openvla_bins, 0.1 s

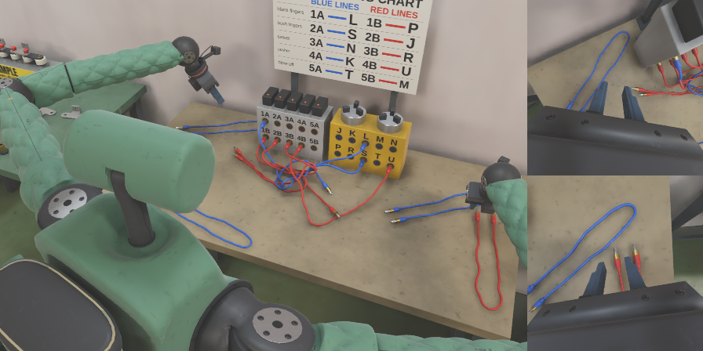R 599 85 1446, 15 35 92, 97 14 -22, 34. L -149 -256 1718, 41 55 73, 46 56 -69, 27. Base. Camera 1076, -3 -76 -65

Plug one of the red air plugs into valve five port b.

128 128 128 128 128 128 78 112 119 136 129 137 136 63 128 128 128
